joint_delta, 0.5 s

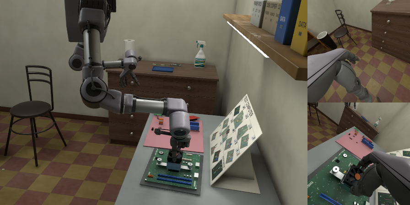R joints -4 39 88 77 -75 -80, 371 -410 89, 1 1 -100, 31 95 1, 55, tips 14 12 124, 24 82 126, 5 82 126, -12 42 56, -28 40 51. L joints -29 -2 123 -27 -100 139, 219 359 139, 39 3 -92, 69 -67 27, 96, tips 15 12 123, 26 -105 124, 5 -106 125, -16 -106 122, -40 -102 103. Torso joints 618. Base. Camera 143 -1356 713, 12 92 -38, 99 -11 4

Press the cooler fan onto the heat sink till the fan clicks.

R503494490496500491485t503522496i499490499m500488498r500501499l500501500 L500501501500499500500
